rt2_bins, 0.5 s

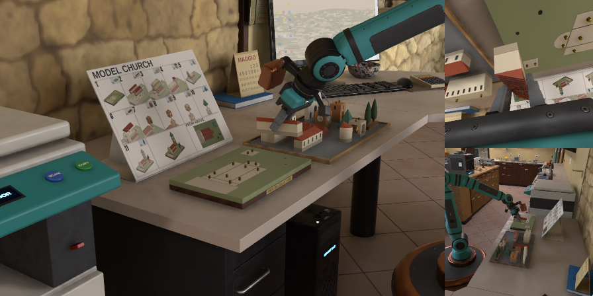R 608 -113 110, 46 -33 -82, 57 82 -1, 26. Camera 693 1395 535, 4 -95 -31, -100 -4 -1

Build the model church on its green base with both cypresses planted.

0 160 153 126 126 126 214 223
